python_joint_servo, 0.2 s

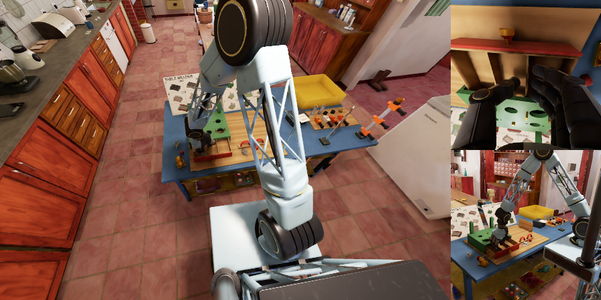R joints -15 34 19 124 -67 25 -1, 592 243 85, 29 -9 -95, -3 99 -11, 21, tips 0 -24 176, 30 21 178, 0 21 178, -30 21 178. Torso joints 560. Base. Camera 12 194 861, 57 -8 -82, -14 -99 0
arm.servo_j([-0.257, 0.598, 0.330, 2.168, -1.172, 0.445, -0.016])
arm.gripper.move(0.021)
arm.move_thumb(0.000, -0.024, 0.176)
arm.move_index(0.030, 0.021, 0.178)
arm.move_middle(0.000, 0.021, 0.178)
arm.move_ring(-0.030, 0.021, 0.178)
torso.move(0.560)
base.move(0.000, 0.000, 0.000)

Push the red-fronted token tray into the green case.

arm.servo_j([-0.239, 0.529, 0.360, 2.221, -1.122, 0.456, -0.049])
arm.gripper.move(0.022)
arm.move_thumb(0.000, -0.025, 0.176)
